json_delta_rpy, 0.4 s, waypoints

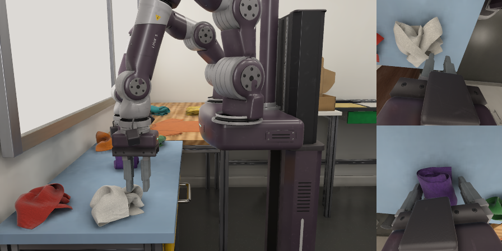R 398 -34 822, -1 0 -100, 37 -93 0, 92. L 302 313 868, -1 0 -100, -100 7 1, 26. Base. Camera 183 993 1136, 0 -98 -19, -100 0 -1

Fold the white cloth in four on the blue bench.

{"right": {"position": {"x": -0.2, "y": 0.7, "z": -5.5}}, "left": {"position": {"x": -0.4, "y": -0.7, "z": -5.4}, "rotation": {"roll": 0.0, "pitch": -0.2, "yaw": -5.9}}, "base": {"forward": 0.1, "left": -0.1, "turn_left": 0.0}}
